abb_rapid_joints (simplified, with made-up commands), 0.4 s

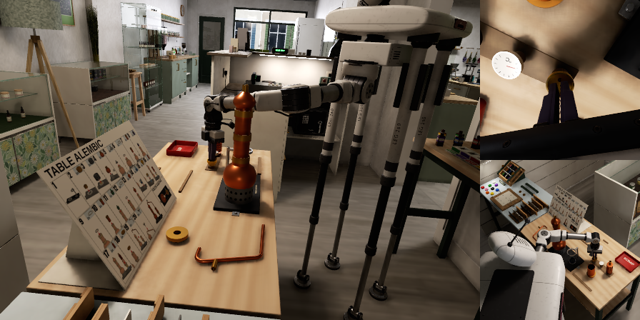R joints -3 88 102 88 92 78 101, 669 -360 57, 0 0 -100, 9 100 0, 4. Torso joints 671. Base. Camera 1415 631 511, -63 -69 -35, -75 66 6
MoveAbsJ [-3.4,88.2,101.5,87.8,91.6,78.5,100.6], v10, fine, tool0;
g_MoveTo 4.2;
Set_torso [671.4];
Set_base [0.0,0.0,0.0];

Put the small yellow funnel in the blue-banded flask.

MoveAbsJ [-3.3,87.3,102.3,87.4,92.3,77.6,100.6], v30, fine, tool0;
g_MoveTo 16.2;
Set_base [0.1,-0.1,0.0];
